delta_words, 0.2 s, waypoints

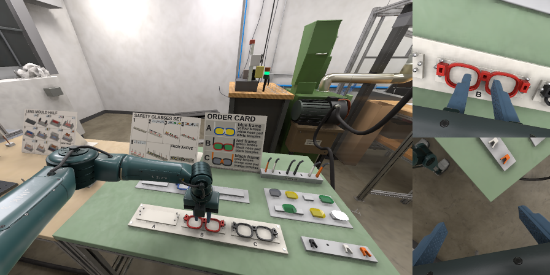R 512 355 79, -1 100 2, 60 -1 80, 110. L -13 498 287, 1 100 0, 99 -1 -15, 32. Base. Head 4 30. Camera 546, 0 50 87, 100 0 0

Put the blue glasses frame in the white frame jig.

R right 0 L left 14 up 17 away 38 tipaway 0 open 4
